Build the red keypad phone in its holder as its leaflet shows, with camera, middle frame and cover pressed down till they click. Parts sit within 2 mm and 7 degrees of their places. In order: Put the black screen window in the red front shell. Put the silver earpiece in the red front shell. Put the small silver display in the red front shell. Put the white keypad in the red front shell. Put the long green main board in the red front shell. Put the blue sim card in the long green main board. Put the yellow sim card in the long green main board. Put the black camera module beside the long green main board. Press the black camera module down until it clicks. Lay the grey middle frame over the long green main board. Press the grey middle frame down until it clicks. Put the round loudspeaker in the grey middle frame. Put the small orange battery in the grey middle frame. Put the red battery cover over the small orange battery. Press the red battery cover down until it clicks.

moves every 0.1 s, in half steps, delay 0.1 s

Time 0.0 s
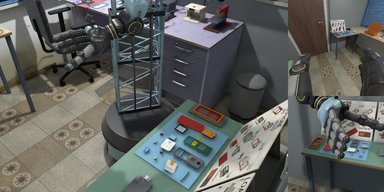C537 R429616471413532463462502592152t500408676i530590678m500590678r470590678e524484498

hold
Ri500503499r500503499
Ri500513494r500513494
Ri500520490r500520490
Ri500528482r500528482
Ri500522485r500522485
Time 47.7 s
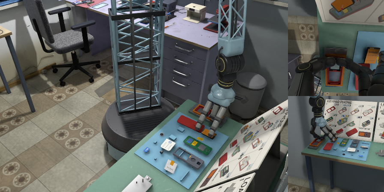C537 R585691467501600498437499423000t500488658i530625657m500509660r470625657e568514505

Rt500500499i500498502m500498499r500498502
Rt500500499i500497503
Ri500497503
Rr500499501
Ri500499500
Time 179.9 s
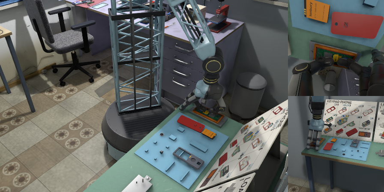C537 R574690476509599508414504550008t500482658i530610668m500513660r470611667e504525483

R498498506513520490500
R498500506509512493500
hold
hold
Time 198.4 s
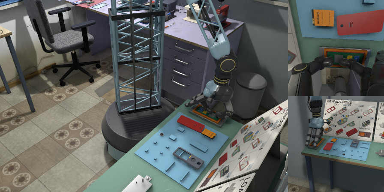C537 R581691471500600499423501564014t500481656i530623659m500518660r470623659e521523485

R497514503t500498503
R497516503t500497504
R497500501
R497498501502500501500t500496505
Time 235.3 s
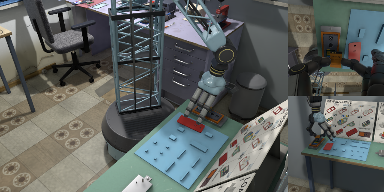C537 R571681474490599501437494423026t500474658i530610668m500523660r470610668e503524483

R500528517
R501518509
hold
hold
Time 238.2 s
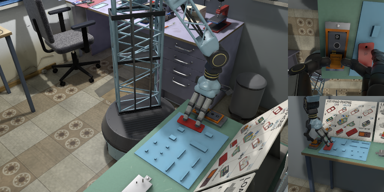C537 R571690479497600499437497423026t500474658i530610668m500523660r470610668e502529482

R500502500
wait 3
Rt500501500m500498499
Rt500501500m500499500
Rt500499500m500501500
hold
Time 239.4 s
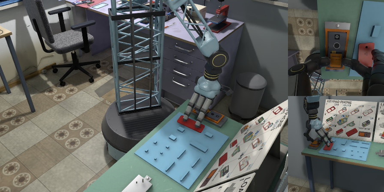C537 R571690479497600499437497423031t500472658i530612667m500526660r470612666e502529482

hold
Ri500501499r500501499
hold
Ri500501499r500501499
Ri500503497r500503497
Ri500504497r500504497
Rr500504497
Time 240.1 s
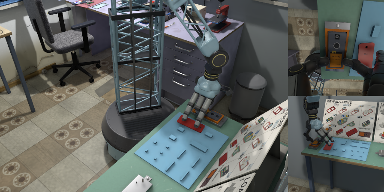C537 R571690479497600499437497423035t500469658i530621660m500528660r470621660e502529482

Ri500502498
Ri500501499
R500498500
R500496500
R500492500
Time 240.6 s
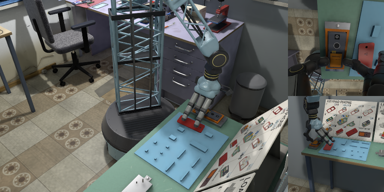C537 R571690479497600499437497423035t500469658i530624657m500528660r470625657e502529482

R500486500
R500486500
hold
hold
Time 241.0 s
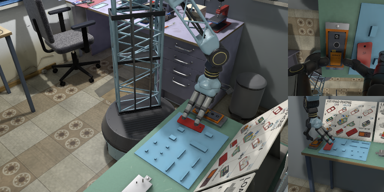C537 R571688479497600498437497423035t500469658i530625657m500528660r470625657e502527483

hold
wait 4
R497486497
R492474493t500498500m500502500
R477472476502498501500t500495500m500505500
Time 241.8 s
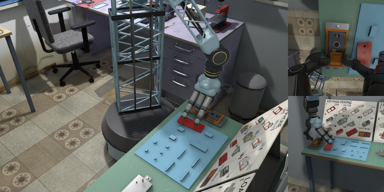C537 R571687479497600499437497423035t500469658i530625657m500528660r470624657e501526483

R462478460504492501500t500493502m500508502
R446488440507486505500
R439498431507484505500t500496502m500504502
R444516440506486502500
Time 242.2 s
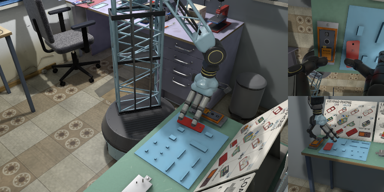C537 R564682471496600501441498419047t500464659i530625657m500535662r470624657e494523483

R458528454504490501500
R473532470
R487528484
R494516493
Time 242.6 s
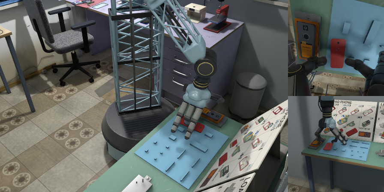C537 R554687460494600504447500415050t500462660i530625657m500536662r470624657e487530483

R496506499
hold
R500500500
hold
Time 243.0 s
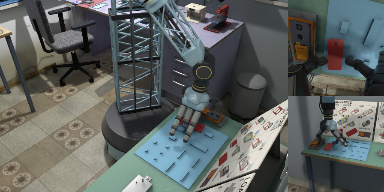C537 R553689459494600503447500415050t500462660i530625657m500536662r470624657e487532483

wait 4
R499512502502500501500
R499524502503498499500
R499526502
R498518499
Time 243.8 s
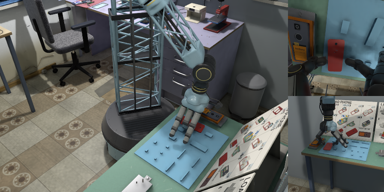C537 R553692460494600504448501415050t500462660i530625657m500536662r470624657e488534483

R499510502
hold
hold
hold
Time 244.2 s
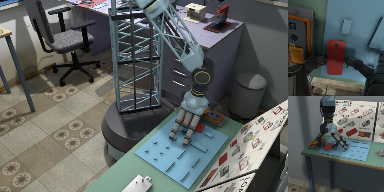C537 R553694460494600504448501415050t500462660i530625657m500536662r470624657e488536483

Rt500504498m500497498
Rt500505498m500495498
hold
Rm500496499
Rm500495500
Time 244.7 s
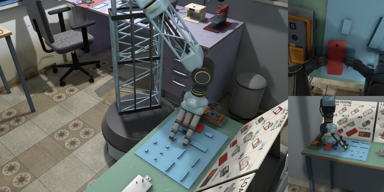C537 R553694460494600504448501415043t500466658i530625657m500532661r470624657e488536483

Rt500498501i500499501m500497499
Ri500494505r500497503
Rt500502499i500493506m500495498r500495504
Ri500493506r500494505
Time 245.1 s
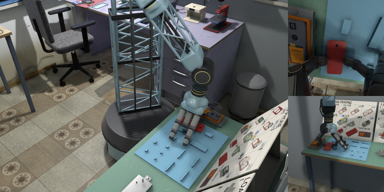C537 R553694460494600504448501415042t500465659i530622659m500530660r470623658e488536483

Rt500503498i500493505m500496499r500495504
Rr500493505
Rt500503499i500496503
Ri500495503r500493505
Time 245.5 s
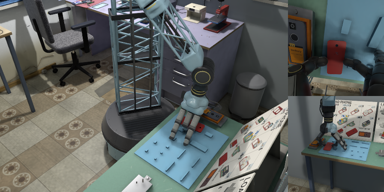C537 R553694460494600504448500415041t500465658i530615665m500530660r470619662e488536483

R502496501m500496499r500492506
R502484501
R505466504
R510448508
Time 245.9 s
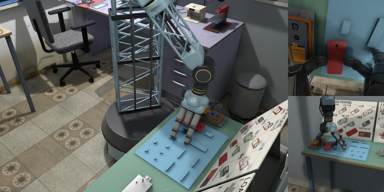C537 R554690460494600504448500415041t500465658i530611667m500530660r470612667e488533483

R527444519501504498500
R550454537497510497500
R567472548494516493500
R573492554494518493500
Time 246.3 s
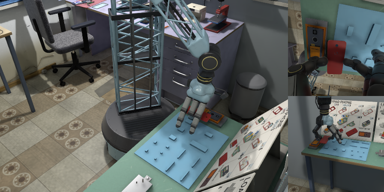C537 R563681467497600502442500418041t500465658i530610667m500530660r470611668e492524483

R562512545496514494500
R546526535498508495500
R530532522499504497500
R516532513
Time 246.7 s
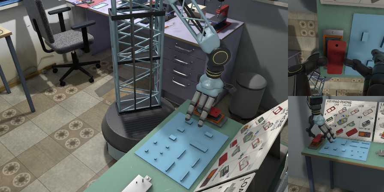C537 R573685474500600500437500423041t500465658i530610667m500530660r470611668e500525483

R510524506
R503512503
hold
hold
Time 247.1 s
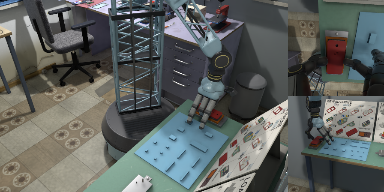C537 R575689475500600500436500423041t500465658i530610667m500530660r470611668e503529482

hold
hold
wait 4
R502502501500498504500
R503504499499498508500
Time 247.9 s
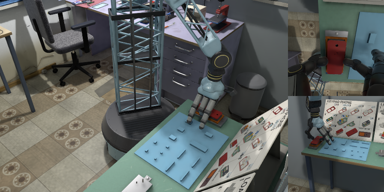C537 R575689475500600500437500423041t500465658i530610667m500530660r470611668e503529482

R504506500500498506500
R503504499500498504500
hold
R500502500499500502500
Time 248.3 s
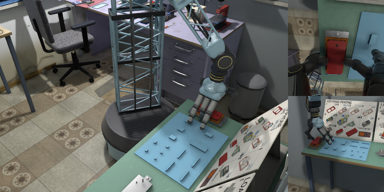C537 R575690475496600500438497422041t500465658i530610667m500530660r470611668e506530482

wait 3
Rt500501500m500498500
Rt500501500m500499500
Rt500499500m500501500
hold
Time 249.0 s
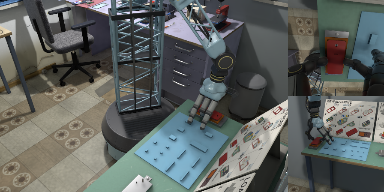C537 R575690475495600499438496422041t500465658i530610667m500530661r470611668e507530482

Rt500498500m500502500
Rt500497500i500503498m500504500r500503498
Rt500498500i500508494r500508494
Rt500499500i500510493r500511492
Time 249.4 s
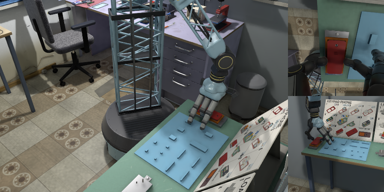C537 R575690475495600499438496422046t500463658i530612667m500532661r470612667e507530482

Ri500509494r500510492
Ri500506495
Ri500504497r500503497
Ri500502498r500504496
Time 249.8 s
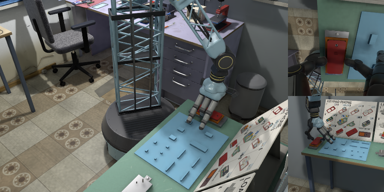C537 R575690475495600499438496422048t500463658i530623659m500534661r470622660e507530482

Ri500505496
R500498500501500498500i500503497
R500496500501500496500
R498494499500500494500t500503500m500497500r500503497
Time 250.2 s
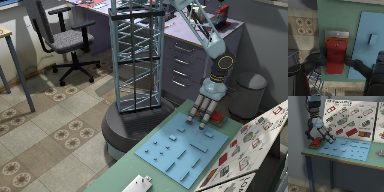C537 R575690475496600499438497422048t500463658i530624658m500534661r470621660e507530482

R498496499500500494500t500507500m500494500
Rt500510499m500491499
R502500501501500498500m500494499
R502500501501500498500m500495500
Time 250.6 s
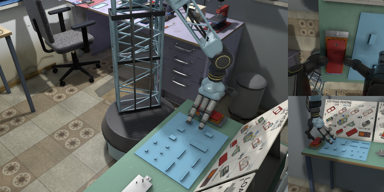C537 R575689475499600500438499422035t500469658i530625657m500528660r470620661e504529482

R500500500t500499500m500499500
Rt500499500i500497503m500497499r500503497
Ri500500501m500499500r500504496
hold
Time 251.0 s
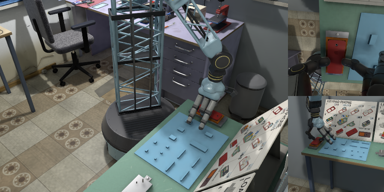C537 R575689475500600500438500422030t500471658i530624657m500525660r470620661e503530482

Rt500502499i500499501m500497499r500503497
Rt500501500i500501499m500500501r500505495
Rt500502500i500501499m500499500r500505495
Rm500501501
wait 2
R500502500t500501500i500502498
R500504500
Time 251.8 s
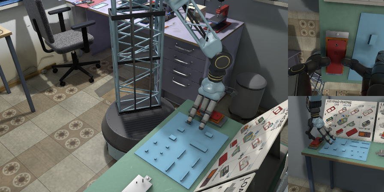C537 R575689475500600500438500422027t500473658i530623658m500524660r470619662e503530482

R500506500
R500506500
R500508500m500501500
R500510500
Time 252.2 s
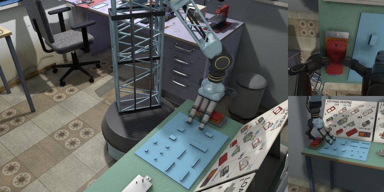C537 R575690475500600500438500422026t500473658i530623659m500523660r470619662e503530482

R500512500
R500514500
R500516500t500500501m500501502
R499518502i500501499m500500501
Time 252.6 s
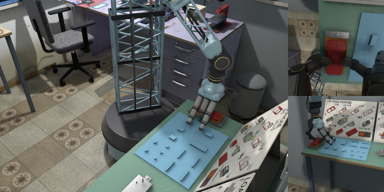C537 R575690475500600500438500422027t500474657i530623659m500524658r470619662e504531482

R501500498t500501501i500499501m500499501r500503498
R500500500i500497503r500501499
Ri500496503r500499500
Rt500501500m500498500r500498502
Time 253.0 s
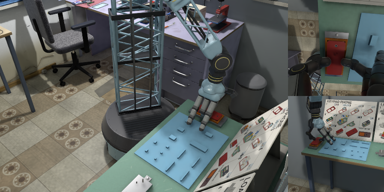C537 R575690475500600500438500422026t500474657i530620661m500523659r470620662e504531482

Rt500501500i500497502r500495504
Ri500495503r500493505
Ri500495504r500496503
R499498502t500499500i500498501m500501500r500501499
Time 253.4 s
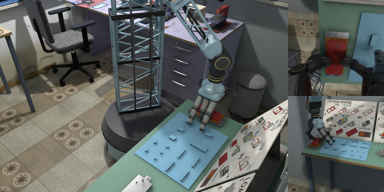C537 R575690475500600500438500422024t500475657i530614665m500522659r470613666e504531482

R499492502t500494501i500506496m500507501r500508494
R499476502t500489501i500510492m500511501r500510492
R497460501t500499501i500510492m500502501r500509492
R495454507494500498500t500498500m500501500
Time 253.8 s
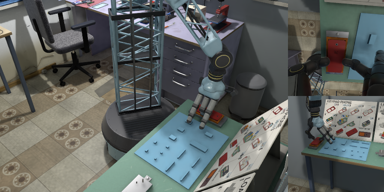C537 R575687475500600500438500422037t500469658i530621660m500529660r470621660e503529482

R490458515490500494500t500497500i500504496m500503500
R487462523484500492500t500493502m500508502
R483466528480500490500t500490507m500511507
R483468532479500488500t500488512i500504496m500511512
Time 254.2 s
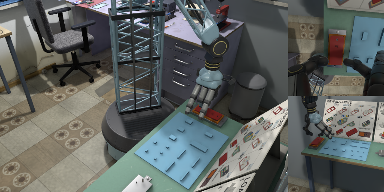C537 R573678478504599491438496422044t500466659i530622660m500533661r470625657e502517484

R483470534479500488500t500488515m500510514e426504502
R480466535477500487500t500488512m500507510e409524501
R478464534473500485500t500488508m500511507e404534504
R478460541470500482500t500490503m500511503
